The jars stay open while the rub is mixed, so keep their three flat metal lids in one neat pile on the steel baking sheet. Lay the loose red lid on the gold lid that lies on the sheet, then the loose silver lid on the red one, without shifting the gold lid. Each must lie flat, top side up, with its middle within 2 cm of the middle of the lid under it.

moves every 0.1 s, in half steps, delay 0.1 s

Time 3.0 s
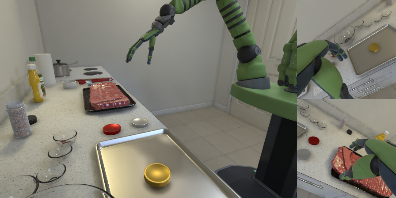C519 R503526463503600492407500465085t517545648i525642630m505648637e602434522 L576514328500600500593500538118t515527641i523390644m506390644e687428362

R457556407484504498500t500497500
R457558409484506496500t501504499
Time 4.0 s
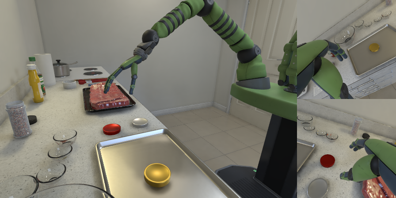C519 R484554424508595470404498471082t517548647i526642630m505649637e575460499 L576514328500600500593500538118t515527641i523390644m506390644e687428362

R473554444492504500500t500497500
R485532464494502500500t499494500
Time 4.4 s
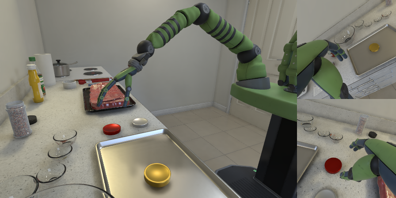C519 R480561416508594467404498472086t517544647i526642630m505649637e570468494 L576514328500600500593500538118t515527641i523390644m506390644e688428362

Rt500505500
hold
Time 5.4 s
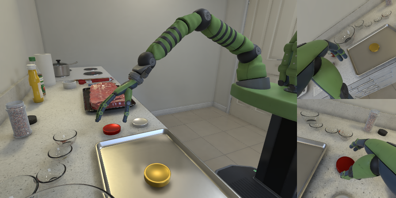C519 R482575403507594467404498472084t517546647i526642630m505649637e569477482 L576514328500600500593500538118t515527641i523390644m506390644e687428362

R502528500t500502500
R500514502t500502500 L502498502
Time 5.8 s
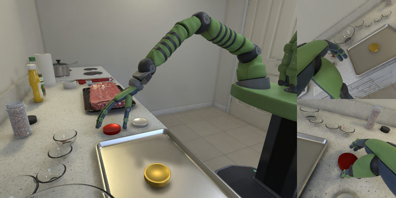C519 R482578403507594466404497472082t517549647i526642630m505649637e568480481 L576514328500600500593500538118t515527641i523390644m506390644e688428362

hold
Rt501502500
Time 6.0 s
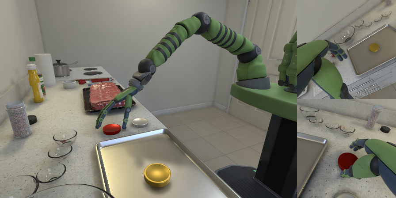C519 R482578403507594466404497472080t517550647i526642630m505649637e568480481 L576514328500600500593500538118t515527641i523390644m506390644e687428362

hold
Rm500498501
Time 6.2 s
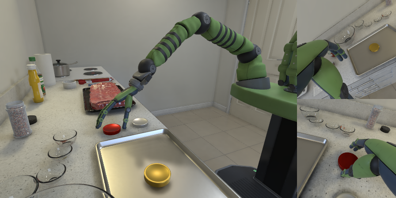C519 R482578403507594466404497472080t518550647i526642630m505649637e568480481 L576514328500600500593500538118t515527641i523390644m506390644e687428362

Rt499497500m501492504
Rt499495501
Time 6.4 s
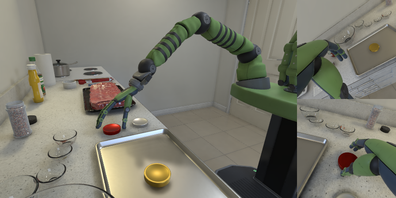C519 R482578403507594466404497472078t518550647i526642630m505646639e568480481 L576514328500600500593500538118t515527641i523390644m506390644e687428362

Rt499493501m501492504
Rt499492501m501492504
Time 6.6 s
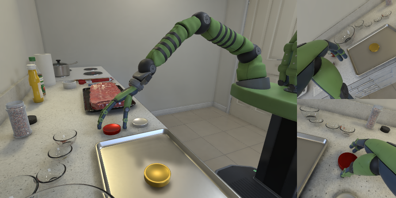C519 R482578403507594466404497472079t517547647i526642630m506640641e568480481 L576514328500600500593500538118t515527641i523390644m506390644e687428362

Rt500498500m500492503
Rt500502500m500492503
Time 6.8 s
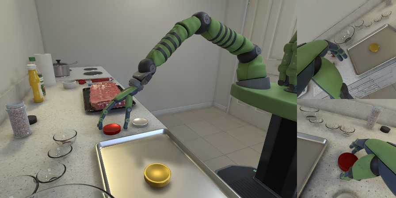C519 R482578403507594466404497472080t517543648i526642630m507635644e568480481 L576514328500600500593500538118t515527641i523390644m506390644e687428362

Rm500492503
Rm500491503
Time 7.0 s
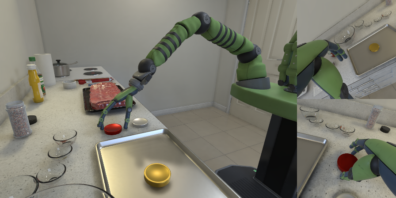C519 R482578403507594466404497472075t517546648i526642630m506630645e568480481 L576514328500600500593500538118t515527641i523390644m506390644e687428362

Rm500491503
Rm500491502
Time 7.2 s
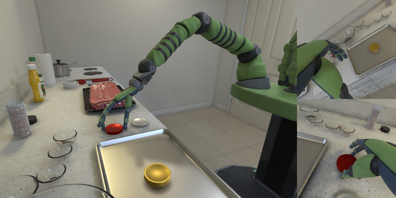C519 R482578403507594466404497472073t517546648i526642630m506626647e568480481 L576514328500600500593500538118t515527641i523390644m506390644e687428362

Rm500491502
Rm500491502
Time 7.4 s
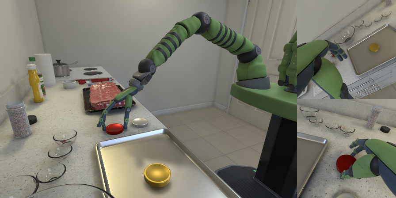C519 R482578403507594466404497472073t517545648i526642630m506623647e568480481 L576514328500600500593500538118t515527641i523390644m506390644e687428362

Rm501491502
hold
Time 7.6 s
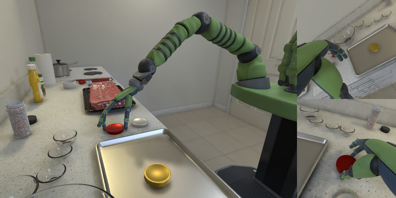C519 R482578403507594466404497472073t517544648i526642630m506622648e568480481 L576514328500600500593500538118t515527641i523390644m506390644e687428362

R502494502t499504499
R502486502
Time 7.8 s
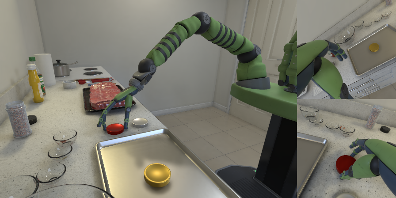C519 R482578403507594466404497472073t517543648i526642630m507621648e568480481 L576514328500600500593500538118t515527641i523390644m506390644e687428362

R502470500
R504454496
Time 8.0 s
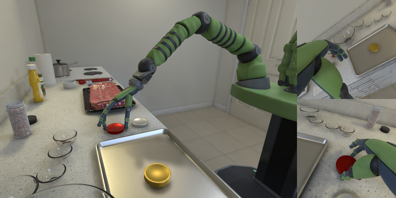C519 R482577403507594467404497472074t516543648i526642630m507621648e568479481 L576514328500600500593500538118t515527641i523390644m506390644e687428362

R508446490
R514446484
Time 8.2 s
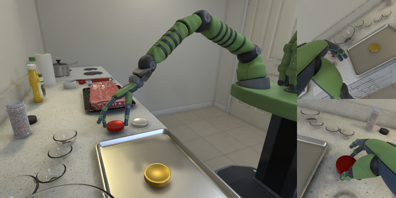C519 R482572402507594466404497472074t516543648i526642630m507621648e570476481 L576514328500600500593500538118t515527641i523390644m506390644e687428362

R514460484
R510476490
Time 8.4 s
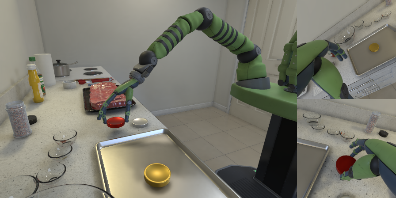C519 R484568400507594466404497472074t516543648i526642630m507621648e571474480 L576514328500600500593500538118t515527641i523390644m506390644e687428362

hold
hold
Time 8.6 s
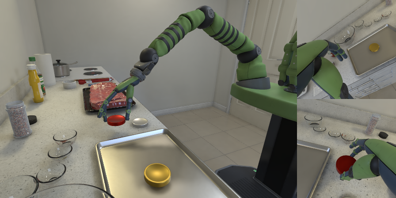C519 R484567400507594466404497472074t516543648i526642630m507621648e571473480 L576514328500600500593500538118t515527641i523390644m506390644e687428362

R504498496
R518496474
R535496449
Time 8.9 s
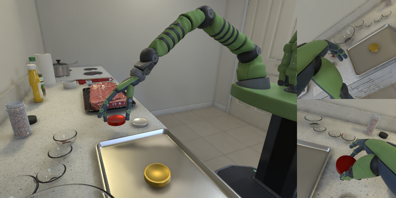C519 R484567400507594466404497472074t516543648i526642630m507621648e572473479 L576514328500600500593500538118t515527641i523390644m506390644e687428362

R553494419
R564492401
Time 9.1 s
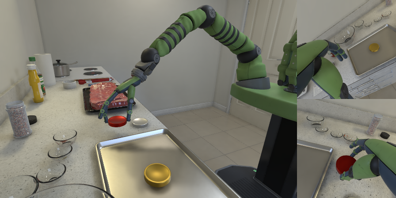C519 R487567395507594466404497472074t516543648i526642630m507621648e574472475 L576514328500600500593500538118t515527641i523390644m506390644e687428362

R572490391
R574492389
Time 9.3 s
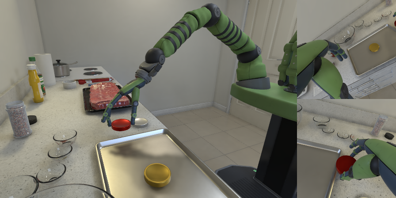C519 R492567386507594466404497472074t516543648i526642630m507621648e579472467 L576514328500600500593500538118t515527641i523390644m506390644e687428362

R574492389
R572492389
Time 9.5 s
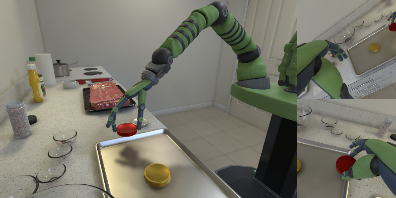C519 R499566376507594466404497472074t516543648i526642630m507621648e583472460 L576514328500600500593500538118t515527641i523390644m506390644e687428362

R572492389
R572496389
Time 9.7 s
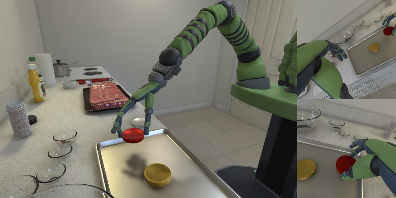C519 R505566367507594466404498472074t516543648i526642630m507621648e588473453 L576514328500600500593500538118t515527641i523390644m506390644e687428362

R572504391
R568514399
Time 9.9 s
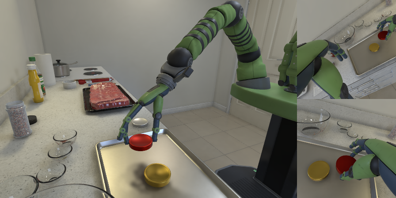C519 R511565357507594467404498472074t516543648i526642630m507621648e593476446 L576514328500600500593500538118t515527641i523390644m506390644e687428362

R551526423
R535536451
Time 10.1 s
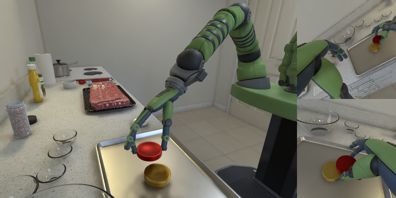C519 R517567348507594467404498472074t516543648i526642630m507621648e597480440 L576514328500600500593500538118t515527641i523390644m506390644e687428362

R516536478
R508528492
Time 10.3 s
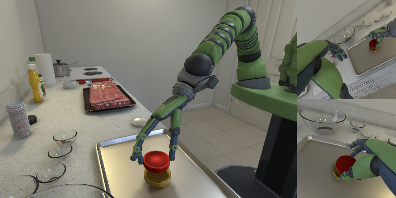C519 R519570344507594467404498472074t516543648i526642630m507621648e598483438 L576514328500600500593500538118t515527641i523390644m506390644e687428362

R502516500
hold
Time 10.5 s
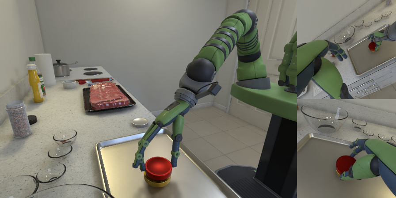C519 R520573343507594467404498472074t516543648i526642630m507621648e598484437 L576514328500600500593500538118t515527641i523390644m506390644e687428362

hold
hold
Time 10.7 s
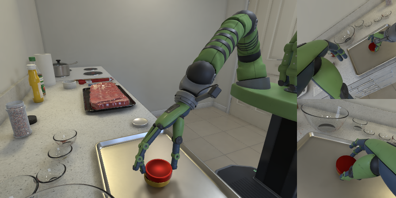C519 R519574343507594466404497472074t516543648i526642630m507621648e598484437 L576514328500600500593500538118t515527641i523390644m506390644e687428362

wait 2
R502496504
R500496506
hold
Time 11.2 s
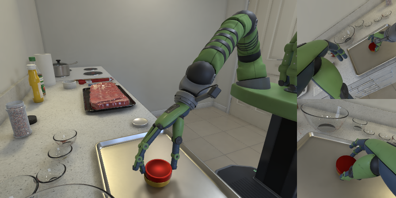C519 R519574343507594466404497472074t516543648i526642630m507621648e598484437 L576514328500600500593500538118t515527641i523390644m506390644e687428362

hold
hold
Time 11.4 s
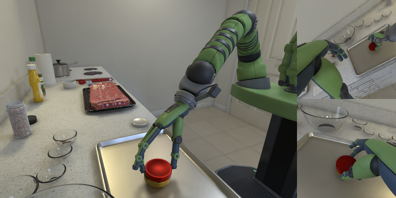C519 R519573344507594466404497472074t516543648i526642630m507621648e598484437 L576514328500600500593500538118t515527641i523390644m506390644e687428362

hold
Rt501500500m499509497
Rt502500500
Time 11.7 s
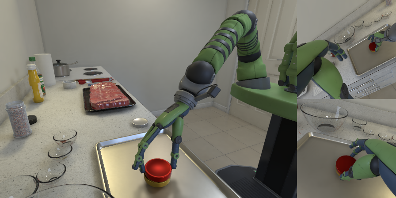C519 R519573344507594466404497472074t516543648i526642630m507622647e598484437 L576514328500600500593500538118t515527641i523390644m506390644e687428362

Rm498509497
Rm499508497
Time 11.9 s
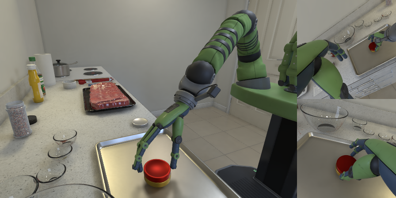C519 R519573344507594466404497472078t518543648i526642630m506630645e598484437 L576514328500600500593500538118t515527641i523390644m506390644e687428362

Rt499500500m500508497
Rm500508496
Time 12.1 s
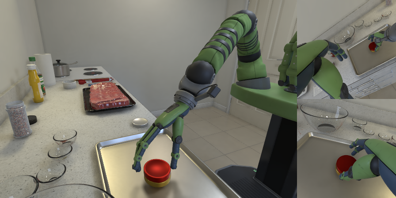C519 R519573344507594466404497472080t518543648i526642630m505635643e598484437 L576514328500600500593500538118t515527641i523390644m506390644e687428362

Rm500508496
Rm500508496
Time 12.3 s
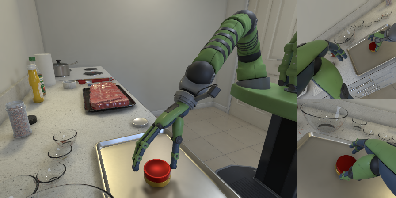C519 R519573344507594466404497472083t517543648i526642630m506640641e598484437 L576514328500600500593500538118t515527641i523390644m506390644e687428362

hold
Rm500504498
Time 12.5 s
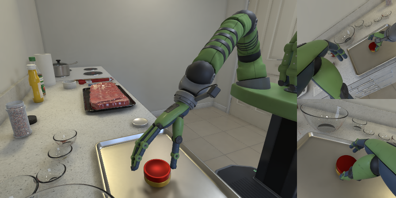C519 R519573344507594466404497472085t517543648i526642630m506645638e598484437 L576514328500600500593500538118t515527641i523390644m506390644e687428362

Rm500503499
hold
Rm500502499
R502494504
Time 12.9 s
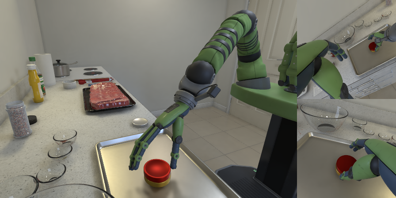C519 R519573344507594466404497472087t517543648i526642630m506648637e598484437 L576514328500600500593500538118t515527641i523390644m506390644e687428362

R506476510
R508454522e500458520
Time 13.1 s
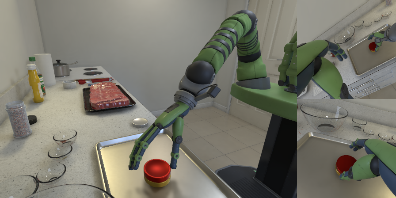C519 R519573344507594466404497472087t517543648i526642630m506648637e598483438 L576514328500600500593500538118t515527641i523390644m506390644e687428362

R505442554
R499444588
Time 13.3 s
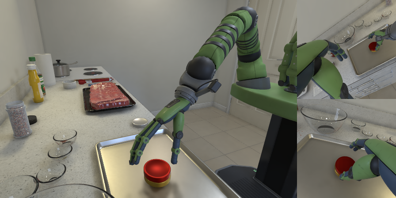C519 R520568347507594466404497472087t517543648i526642630m506648637e598477440 L576514328500600500593500538118t515527641i523390644m506390644e687428362

R490460616
R484472628
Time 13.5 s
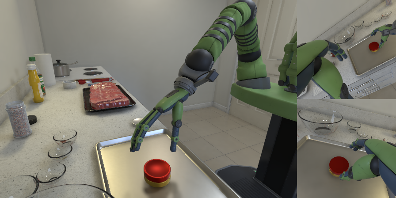C519 R519564356507594466404497473087t517543648i526642630m506648637e598469446 L576514328500600500593500538118t515527641i523390644m506390644e687428362

R482486632
R480492632
